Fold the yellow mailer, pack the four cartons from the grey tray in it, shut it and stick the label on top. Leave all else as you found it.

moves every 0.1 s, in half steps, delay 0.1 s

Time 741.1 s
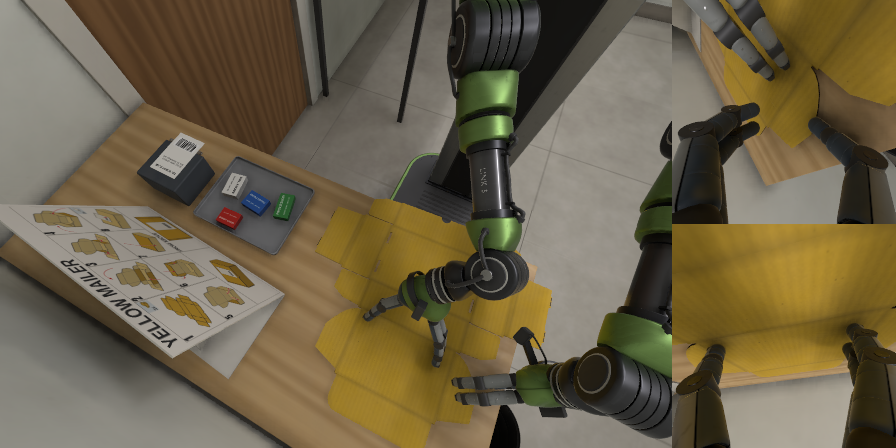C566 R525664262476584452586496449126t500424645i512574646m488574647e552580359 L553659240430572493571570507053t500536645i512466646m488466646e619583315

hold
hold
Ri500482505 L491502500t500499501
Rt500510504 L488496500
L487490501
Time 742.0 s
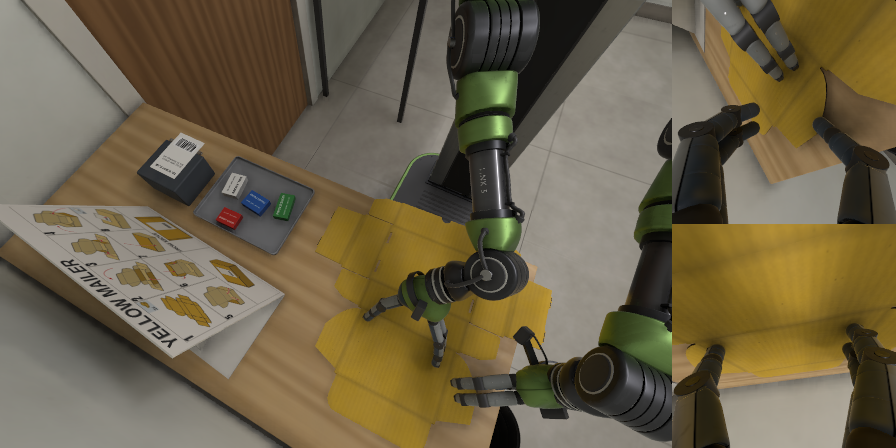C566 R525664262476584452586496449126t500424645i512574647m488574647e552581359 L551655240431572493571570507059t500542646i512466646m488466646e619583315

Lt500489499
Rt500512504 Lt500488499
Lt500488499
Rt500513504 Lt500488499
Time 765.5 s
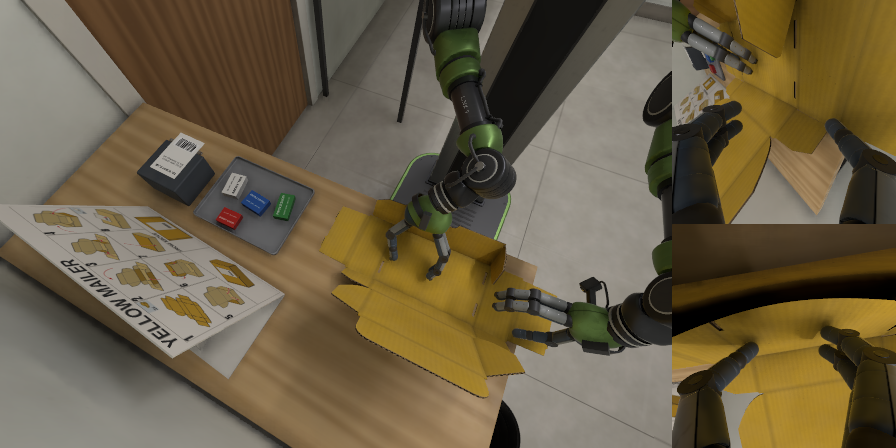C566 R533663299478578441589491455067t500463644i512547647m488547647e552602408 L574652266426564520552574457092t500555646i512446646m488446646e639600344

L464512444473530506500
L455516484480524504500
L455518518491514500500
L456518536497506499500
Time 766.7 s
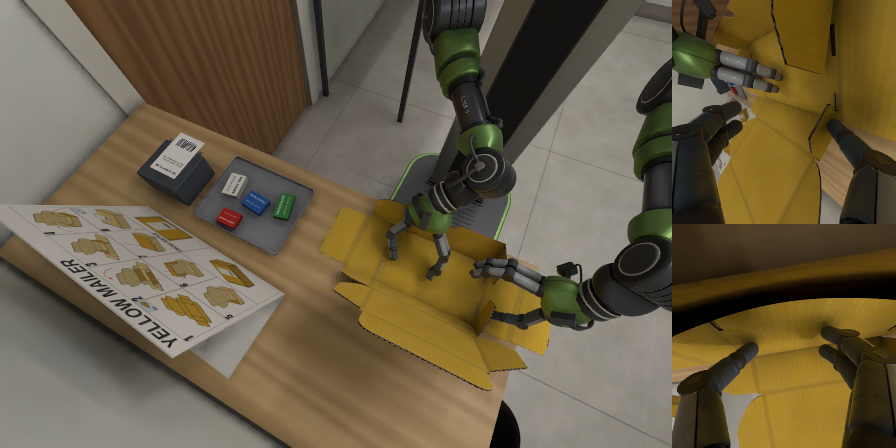C566 R533663299478578441589491455067t500463644i512547646m488547647e552602408 L561647281424560527535572440094t500557645i512446646m488446646e640601351

L427530518503516501500
L439534497500516500500t500498500
L457528489
L476516490500506500500
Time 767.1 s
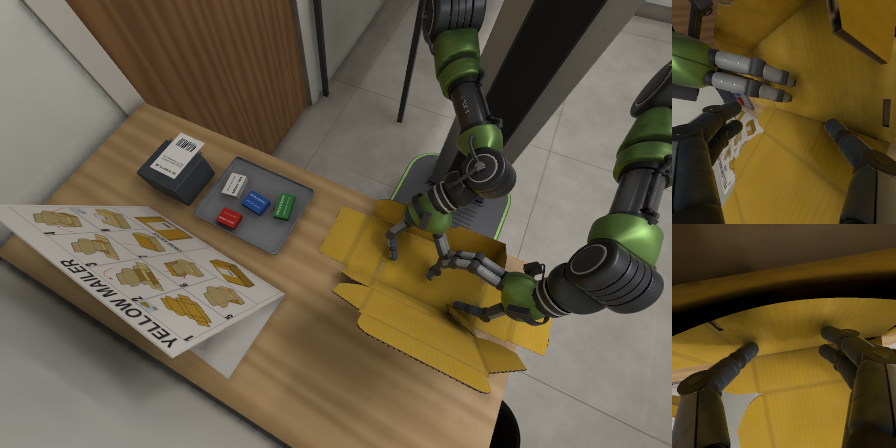C566 R532663299478578441589491455067t500463644i512548646m488547647e553602408 L549652284427559535529573437091t500555645i512446646m488446646e635600346

hold
hold
Lt500502500
Lt500502501
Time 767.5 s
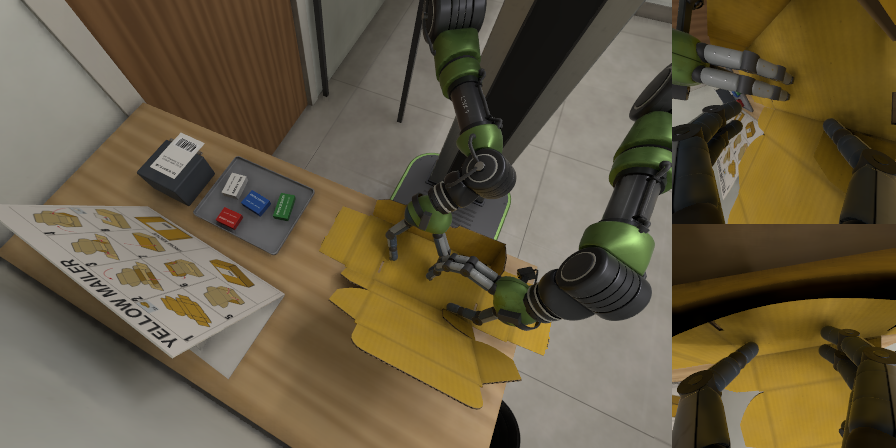C566 R532663299478578441589491455067t500463644i512548646m488547647e553602408 L548653283428559536528573437090t500553645i512446646m488446646e632599344

hold
Lt500503500
Lt500503500
R497520506502500499500t500488501i500500501m500501500 L498496508506490494500t500493499i500509500m500509500
R499506503t500486501i500503500m500504500 L499482523519472485500t500490499i500513500m500513500
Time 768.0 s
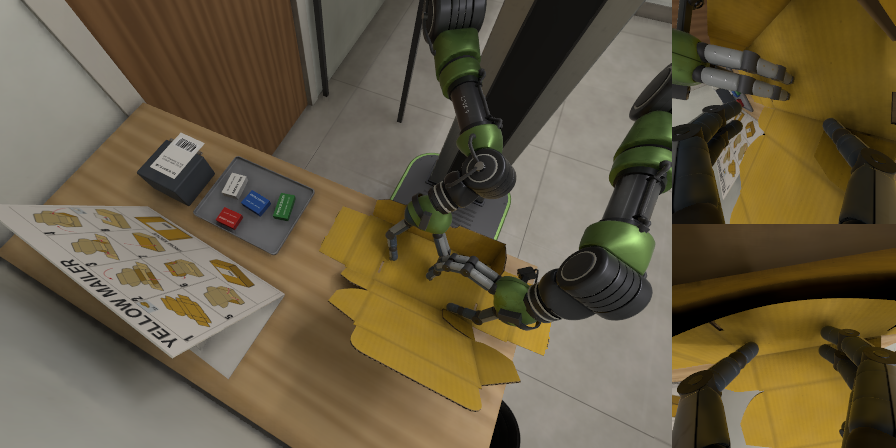C566 R532663299478578441589491455067t500463644i512548646m488547647e553602408 L548653283428559536528573437090t500553646i512446646m488446646e633599344

R500488500t500483501i500506500m500507500 L501462531530456479500t500489499
R498468501t500483501i500507500m500507500 L503436521537448480500t500492500i500507500m500508500
R497448504t500487500i500505500 L505420509539444483500t500479497i500517498m500517498
R498438508t500495500 L508412502541444487500t500499500i500501500m500501500
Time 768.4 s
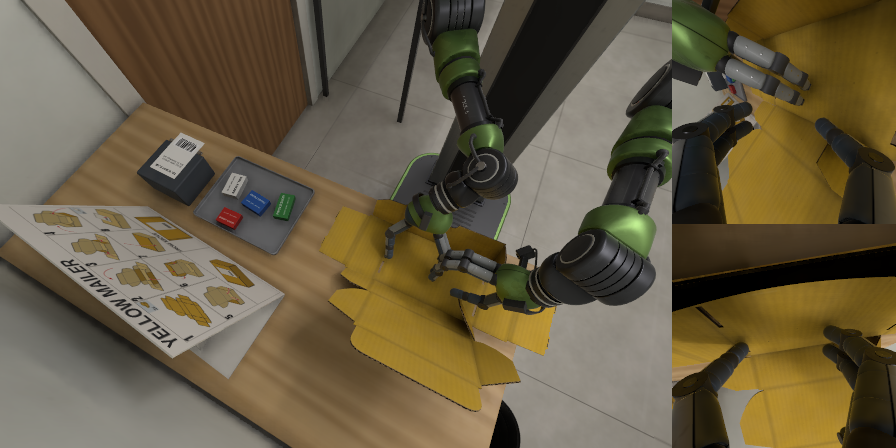C566 R532661299478578442589492455086t500449646i512552647m488552647e553602409 L548648287427562528548577457067t500543645i512458646m488458646e633600347

R495442512499500498500t500499500 L513426499540442489500
R493452513498502497500 L522454495537440493500
R489462517496508493500 L534482490536438494500
R486468524492512490500 L551498485534438495500
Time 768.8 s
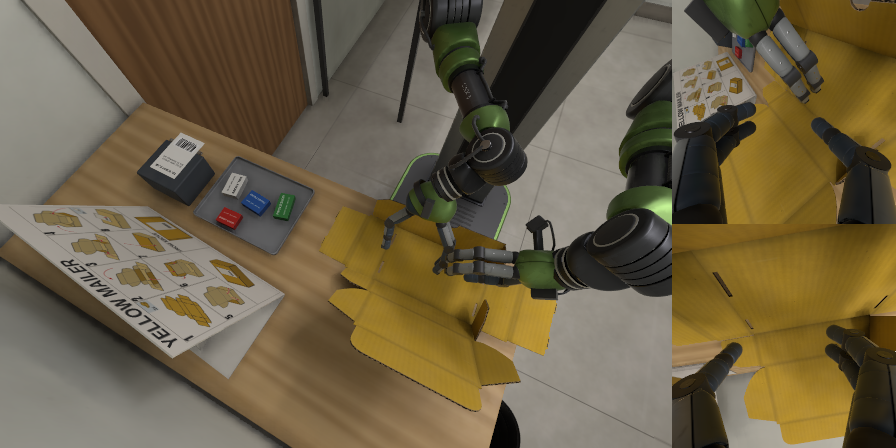C566 R531651301478578441589490455093t500444646i512554647m488554647e552602411 L550634286423562515562578497062t500540645i512461646m488460646e633600346

R483472530489518488500 L567502481533438498500
R481476536485520485500 L578502480532438500500
R479478537483522482500 L581504478531436503500
R477480538481522478500 L584506478531436503500
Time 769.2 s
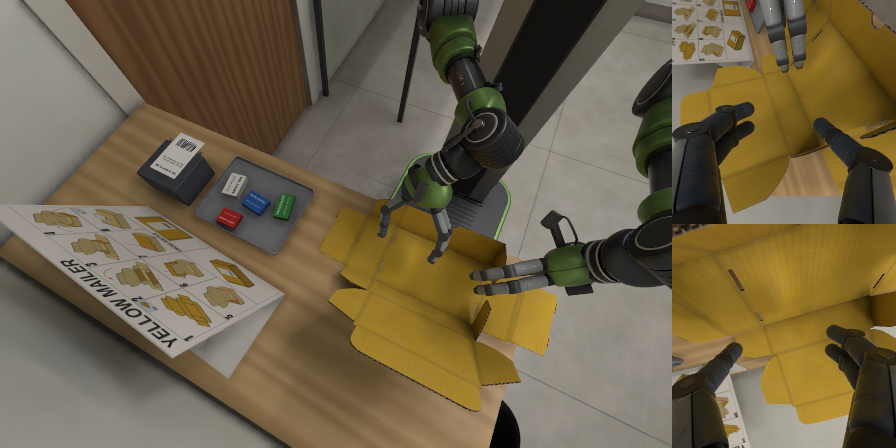C566 R528646305478576439583481447093t500444646i512554647m488554647e552603416 L561634282421562497557574537065t500542645i512460646m488459646e639601350

R477482536481522478500 L580506479530436504500
R478484535480518477500 L570506482531436506500
R481486531480512477500 L555508488532438505500
R484486525480502477500 L538510495532438505500
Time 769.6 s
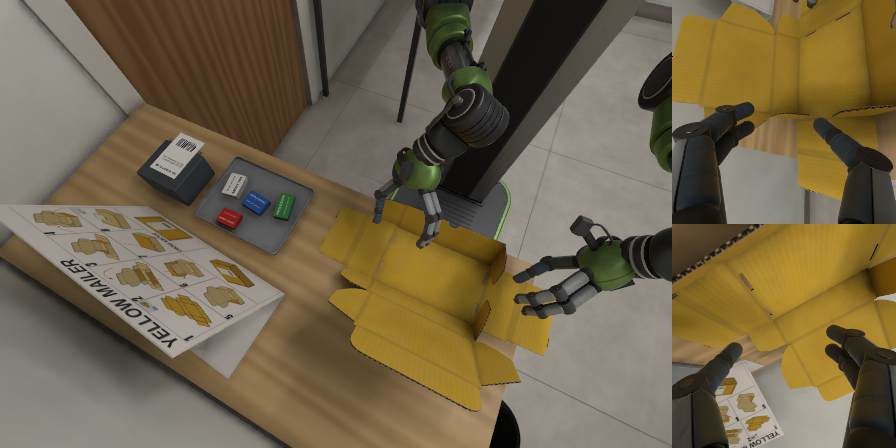C566 R525642311480571433572464440093t500444646i512554647m488554647e552602424 L575635277425562478533564569065t500542645i512460646m488459646e644602356

R487488518483492473500 L523516501536442503500
R489490513488480466500 L510526506544446501500
R491492509491470459500 L503538505551452501500
R491492505496462452500 L499548503556458501500
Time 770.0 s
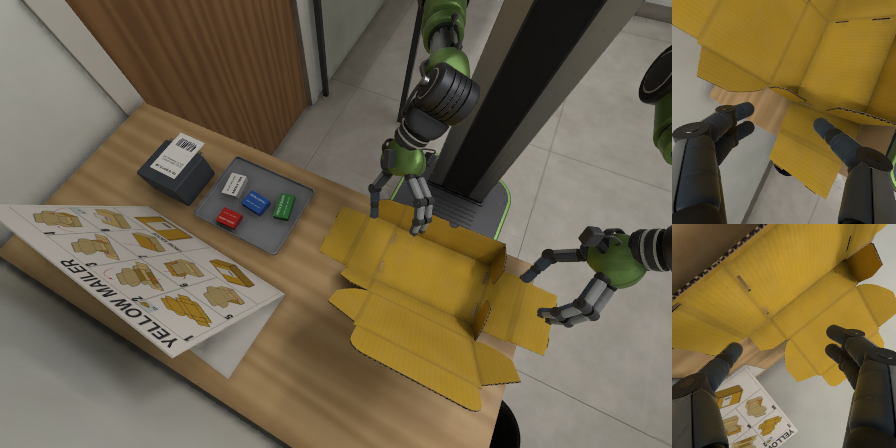C566 R522640315494566425565446447093t500444646i512554647m488554647e554602431 L581638277434568467502546589065t500542645i512460646m488459646e646602360

R489494504504460450500 L501558502552466499500
R486498503514462447500 L501564502541474500500
R478518505525466450500 L501568502527484499500
R466548510534470454500 L502566503
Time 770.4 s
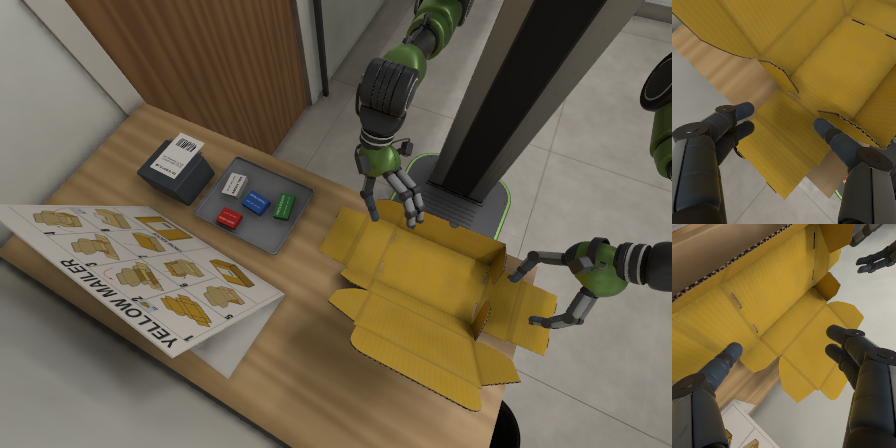C566 R521640315532563429556427460093t500444646i512554647m488554647e554602423 L580649277441577475480516597065t500542645i512460646m488459646e644602355

R459562516532476464500 L502564503504498500500
R456552524526484476500 L502564503
R464534538517492489500 L501556502
R475522558510496494500 L502540503
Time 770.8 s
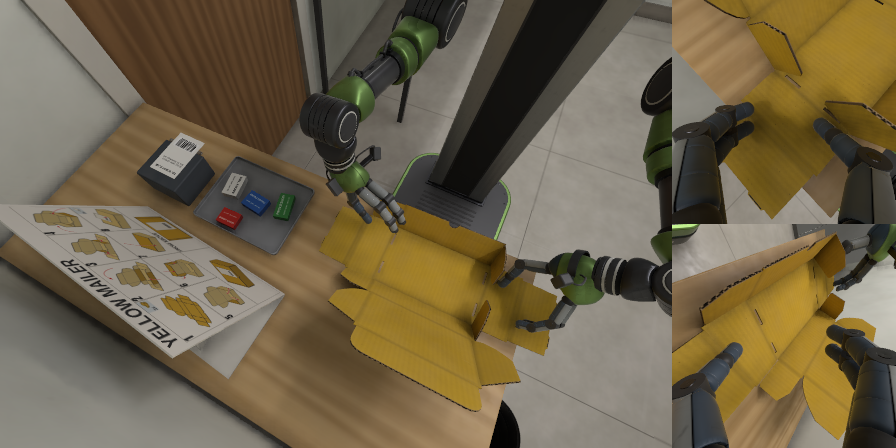C566 R515649318557563448544423454093t500444646i512554647m488554647e543602408 L581661277442579479477510597065t500542645i512460646m488459646e644602353

R495514574509498495500 L502526503t500501501
R521510580510500494500 L502526503
R541508557509500495500
R549510518507498496500 Lm500501501
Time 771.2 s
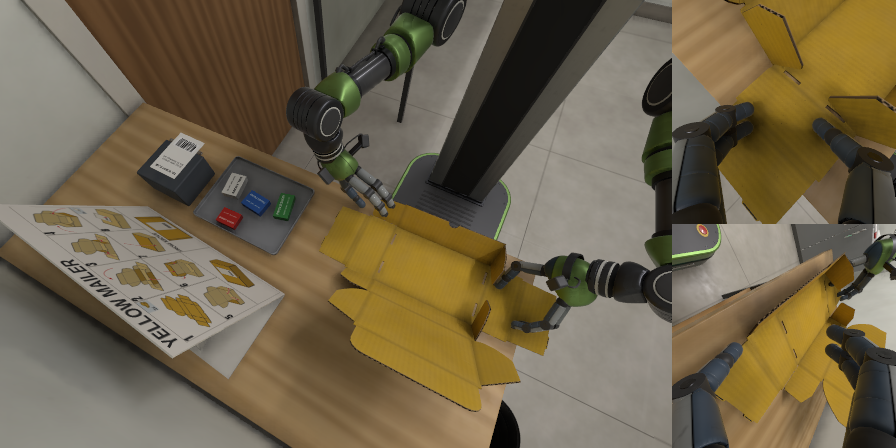C566 R513652330561564453542424451093t500444646i512554647m488554647e544602411 L580663277441578479477509597064t500540644i512460646m488458646e643601352

R550512486503496498500 Lt500502502
R544512469502494499500 Lt500503502
R529502457499498498500
R501484440497504495500
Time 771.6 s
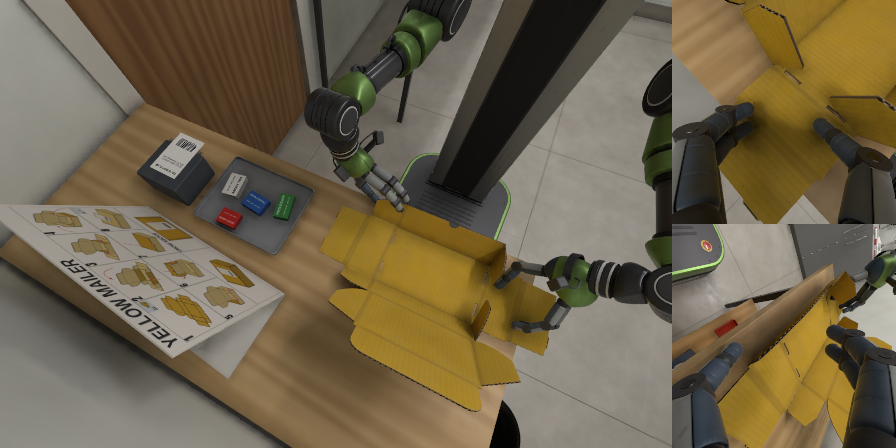C566 R522654331562564456542425449093t500444646i512554647m488554647e548602414 L580663277440578479477509597065t500541645i512460646m488459646e643601351

R487470423494504494500 Lt500503502
R493464410493500492500
R521472410494492494500
R554484420497486495500t500501500
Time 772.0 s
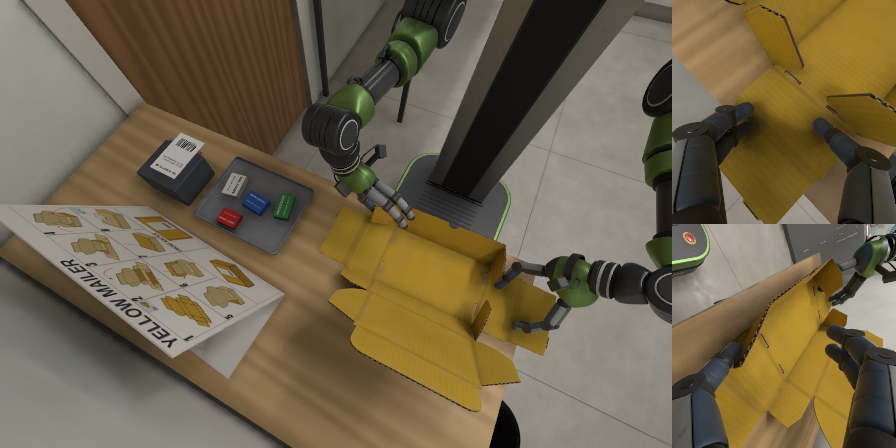C566 R522650319564561453539422451093t500444645i512554647m488554647e542601406 L580663277440578480478508597064t500541646i512460646m488459647e643601351

R577502441498484497500 Lt500504501
R586516466499484498500t500502500
R578524491499486498500
R563526511500486500500
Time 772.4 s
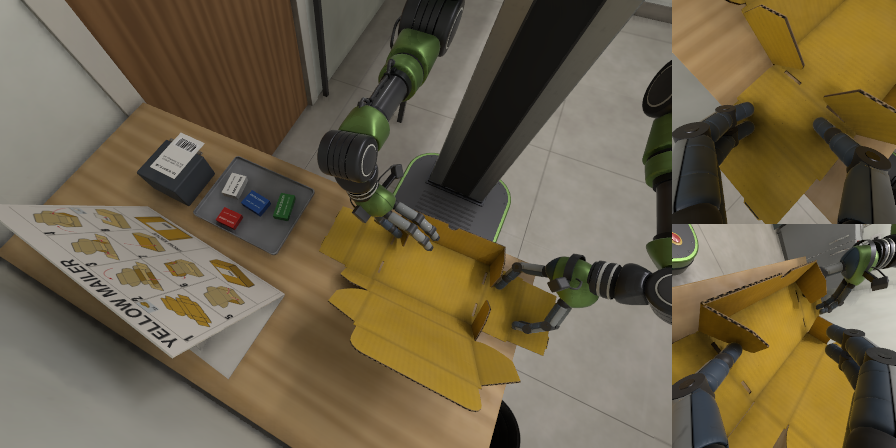C566 R533649308570559459541420455093t500444645i512554647m488554647e541600399 L580663277440578480478508597065t500542646i512460646m488460647e643601351

R543520515500490500500 Lm500499501
R522512511
R498498488495498503500
R475486459485500506500 Lt500504501m500498501
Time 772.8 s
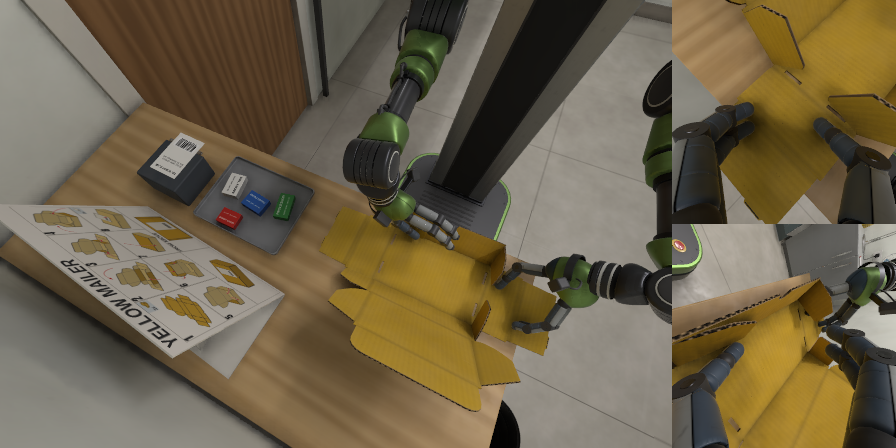C566 R542652309572559463545421459090t500446645i512554647m488554647e544601401 L580663277440578480478508597065t500542646i512460646m488460647e643601351

R448482440475498516500t500498501
R421490441467492527500t500498500
R405502466469490531500t500499500
R395506501474492528500
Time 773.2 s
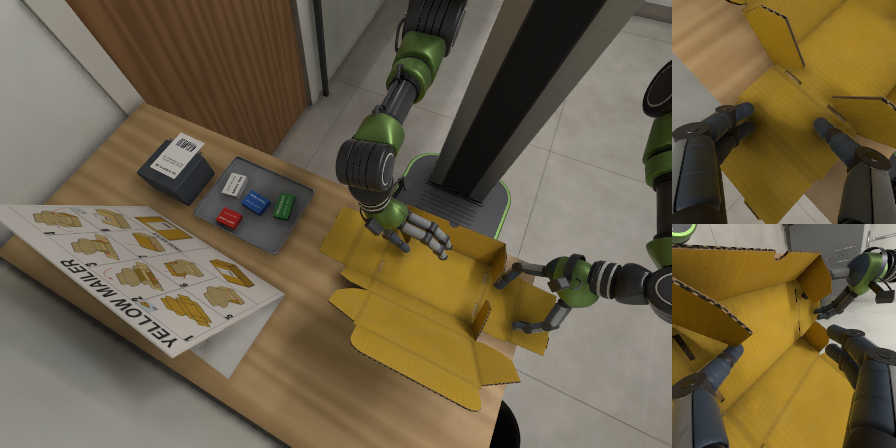C566 R534650301567560457552420470092t500445646i512554647m488554647e542600398 L581663277440578480478508597065t500542646i512460646m488460647e643601351

R391508526484496520500 Lm500497500
R388506533492498514500
R389506514
R393506484 Lm500497500
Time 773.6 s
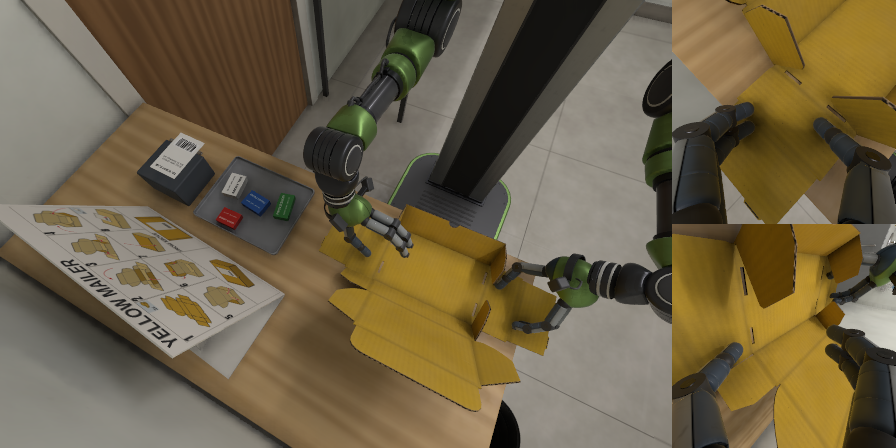C566 R515651303561563452564425482092t500445646i512554647m488554647e538599399 L580663277440578480478508597065t500542646i512460646m488460647e643601351

R411506456492492507500
R437506436481476515500 Lt500505500
R475510438478470519500
R514516456485476515500
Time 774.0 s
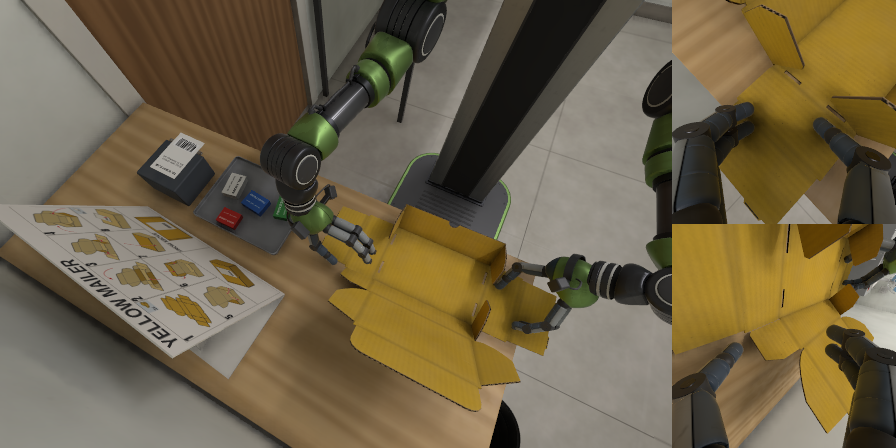C566 R498652298561563453568427490092t500445646i512554647m488554647e529595390 L580663277440578480478508597065t500542646i512460646m488460646e643601351

R542520477495488507500 Lm500496501
R555522492499494503500 Lt500504501
R555506508499500498500
R551484534497504495500
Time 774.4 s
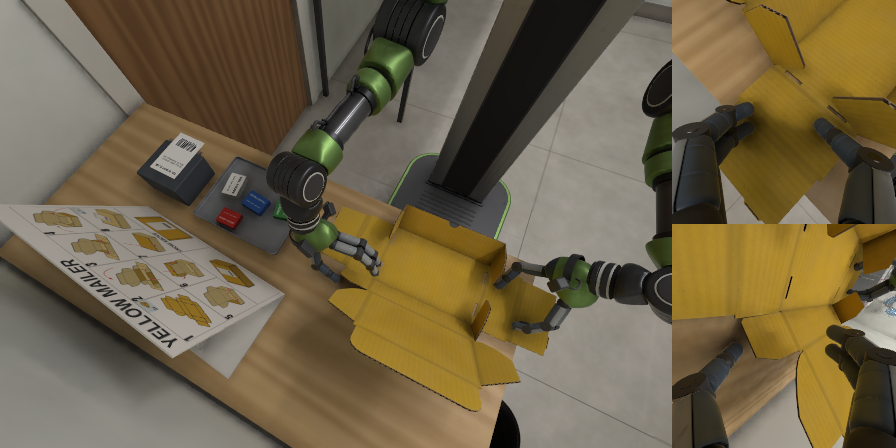C566 R502655292562564456573431503091t500446646i512554647m488554647e529594387 L580663277441578479477508597065t500542645i512460646m488460646e643601351

R554464548495506491500 Lm500496501
R561452548495500491500t500499500 Lt500504502
R578458532496494493500 Lm500495501
R591474507496486493500
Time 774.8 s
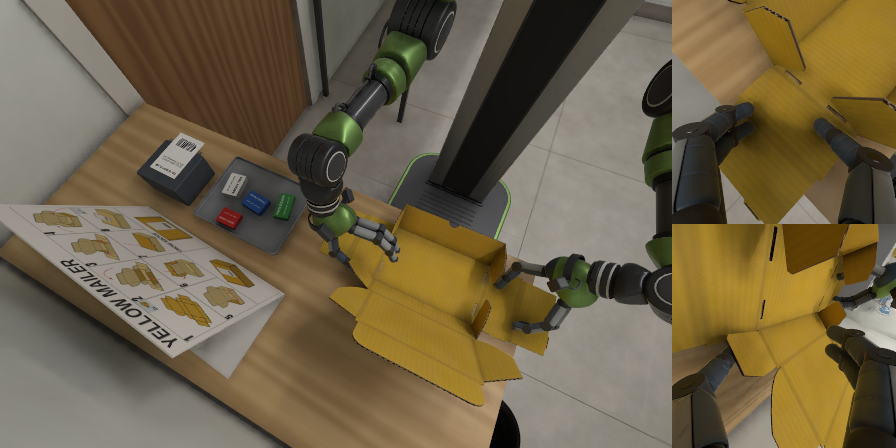C566 R512650299563561453571429503093t500444645i512554647m488554647e537599397 L580663277441578479477508597065t500542645i512460646m488459646e643601351

R591496482499482494500
R579516461500482496500 Lt500506501m500496501
R557524462501486497500t500502500
R529516475
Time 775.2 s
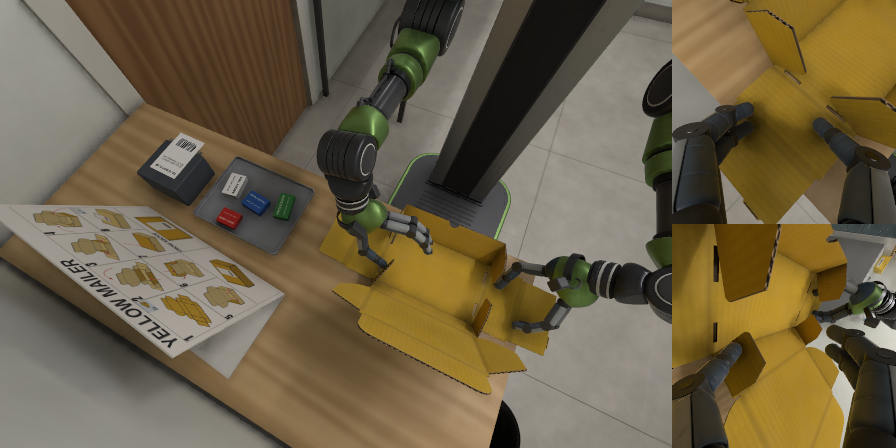C566 R527648298569559458568427510094t500443645i512554647m488554647e541600399 L580663277440578480478508597065t500541646i512460646m488459647e643601351

R510508490t500502500 Lt500506501
hold
hold
Rt500501500
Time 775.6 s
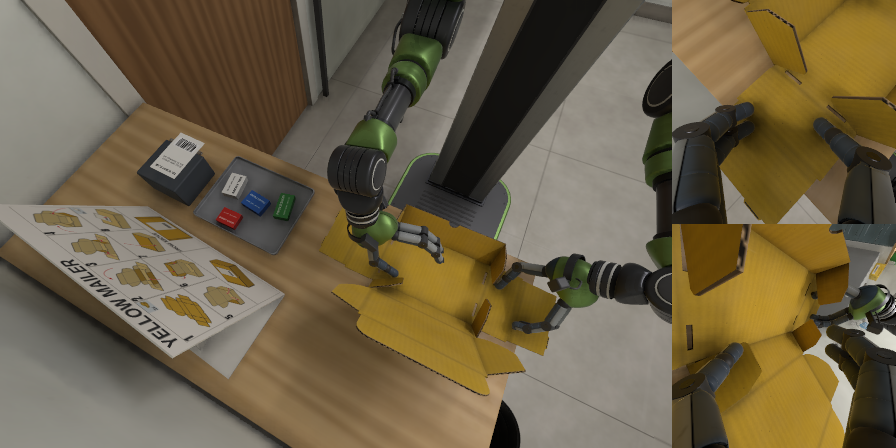C566 R531650295571559461567427512092t500445645i512554647m488554647e541599396 L580663277440578479477508597065t500542646i512460646m488460647e643601351

Lm500495501
hold
R498502497
hold
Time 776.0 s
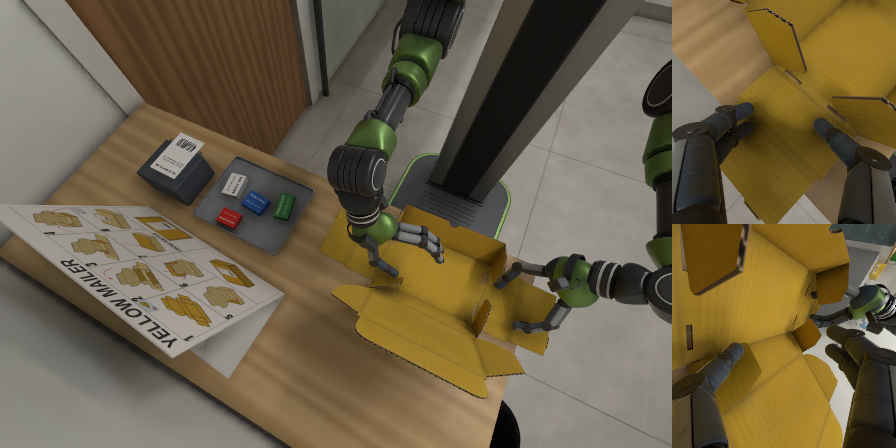C566 R531650295571559461567427512091t500445645i512554647m488554647e541599396 L580663277440578479477508597065t500542646i512460646m488460647e643601351

Lt500506501m500494500
R501502497t500499501
hold
hold
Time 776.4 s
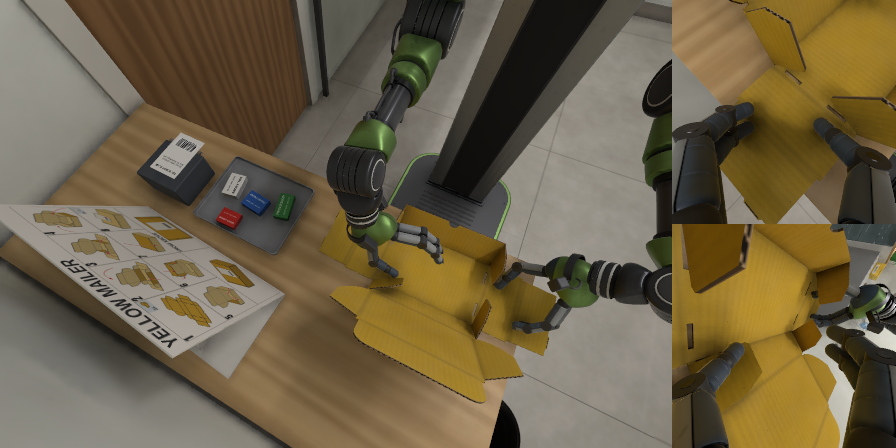C566 R531650295571559461567427512091t500446645i512554647m488554647e540599396 L580663277440578479477508597065t500542646i512460646m488459647e643601351

Rt500499500
hold
R501508490500498500500t500498499
R505520476500494500500
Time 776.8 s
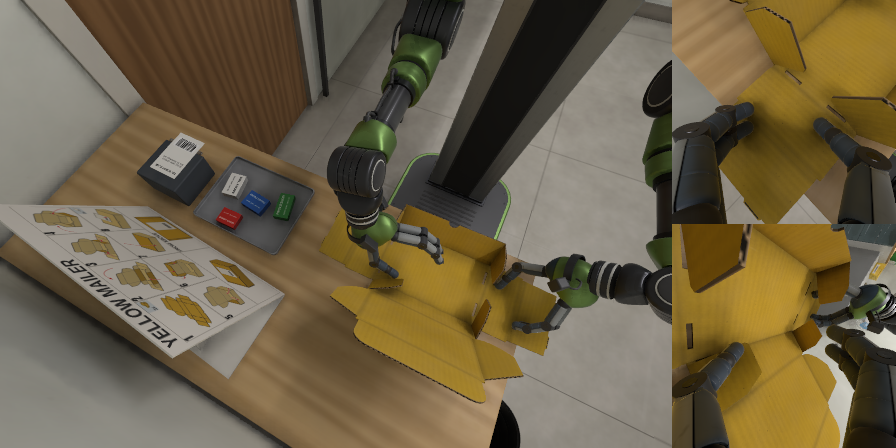C566 R531650295571559461567427512091t500445646i512554647m488554647e540599396 L580663277440578480477508597065t500542646i512460646m488459646e643601351

R505522472500492500500
R504516479 Lt500507501
Lm500496501
hold
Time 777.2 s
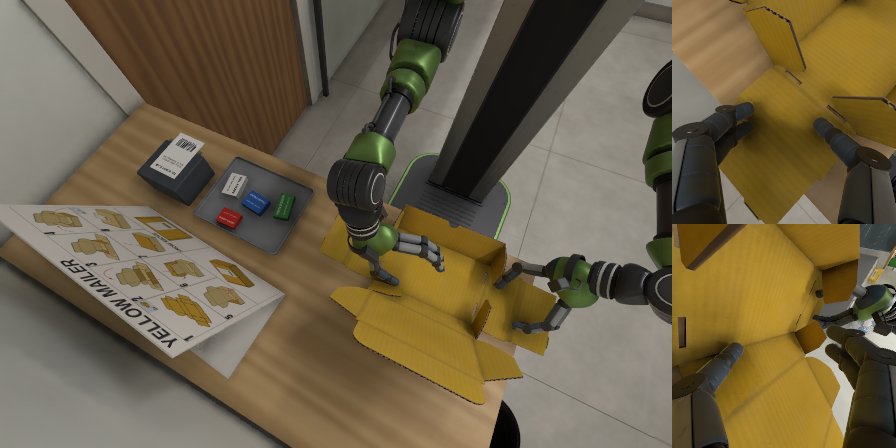C566 R532653291572559463567427515091t500446645i512554647m488554647e539598392 L580663277440578480477508597066t500542646i512460646m488458646e643601351

hold
R515486510518522495500
R524464523536546487500t500497500
R518434529546562479500
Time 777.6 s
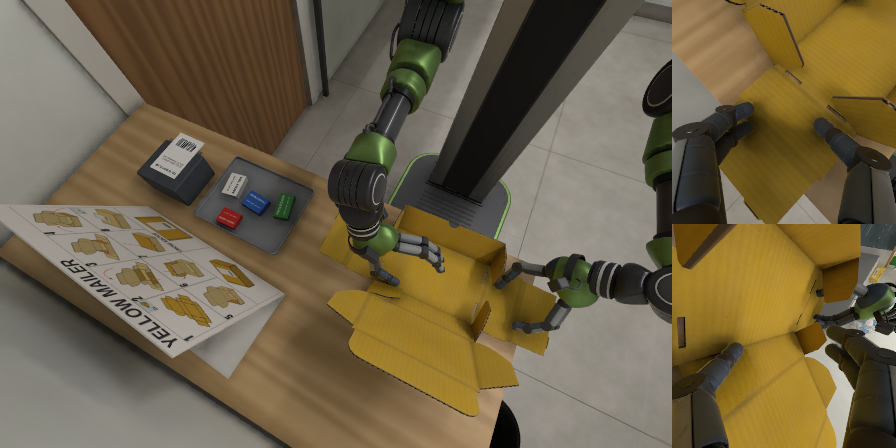C566 R532653291571559463567426511092t500445645i512554647m488554647e539598392 L581663277441578479477508597066t500542646i512460646m488458647e643601351

R504414528546568472500 Lm500496501
R490422526543570469500t500501500
R482444529539572471500
R476470534535574472500
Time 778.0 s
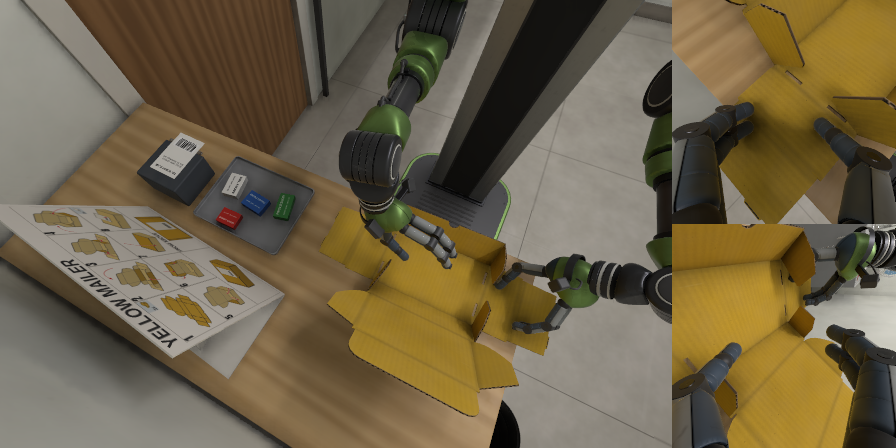C566 R534640296563561451550421465094t500443645i512554647m488554647e541599396 L581663277440578479477508597066t500542646i512460646m488459647e643601351

R472490541529576470500t500501500
R470502544524578469500 Lm500496500
R466506546521578468500
R464508550518578467500
